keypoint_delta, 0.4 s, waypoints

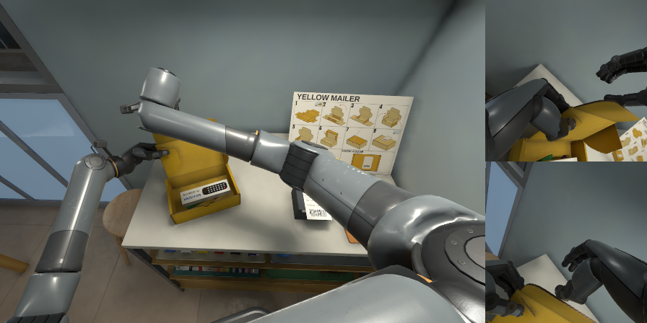R -235 430 535, -4 99 12, -33 -13 94, 40, tips 17 21 123, 26 77 125, 6 77 124, -15 77 121. L -257 517 482, 95 21 25, 31 -36 -88, 2, tips 19 -29 122, 23 -46 123, 6 -50 122, -13 -52 120. Base. Head -17 50. Camera 694, 0 76 64, 100 0 0

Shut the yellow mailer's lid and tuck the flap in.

R508516476508498475503507489t500492501i500500500r500500500 L501511501497504504500501496t501476491i499515492m500504498r500501500 B500500500 E505499
